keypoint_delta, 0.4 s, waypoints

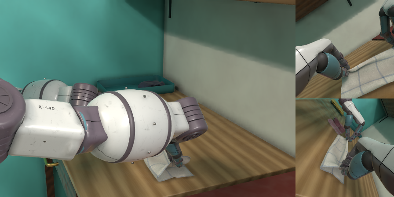R 89 490 957, 22 93 28, -28 -21 94, 0, tips 18 50 153, 30 61 154, 7 63 156. L 20 475 1145, 55 83 13, -80 56 -22, 0, tips 20 -50 154, 31 -66 156, 6 -65 155. Base. Camera 543, 0 30 95, 100 -1 0

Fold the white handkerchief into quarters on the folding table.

R514502502506497505506496505t508536483i499475488m499485492 L510517503522485510525475511t507460480i497529486m501514493 B500500500
